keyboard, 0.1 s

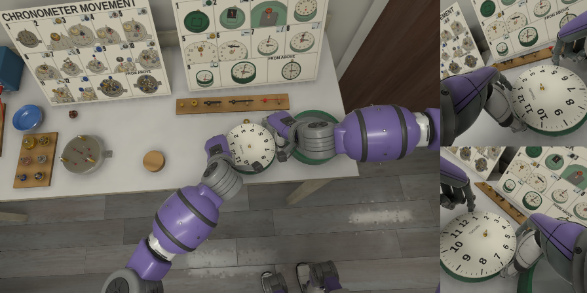R 93 748 280, -14 99 -6, -36 1 93, 52, tips 15 1 125, 15 93 125, 6 44 73, -10 40 65. L -35 746 230, 15 99 6, 36 1 -93, 51, tips 15 -1 124, 15 -92 126, 6 -44 73, -10 -40 65. Base. Camera 777, -7 94 32, 100 8 0

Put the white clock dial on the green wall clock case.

R> d3 w1 thumb 0 -2 0 index -1 1 0 L> a3 thumb 0 2 0 index 0 -2 0
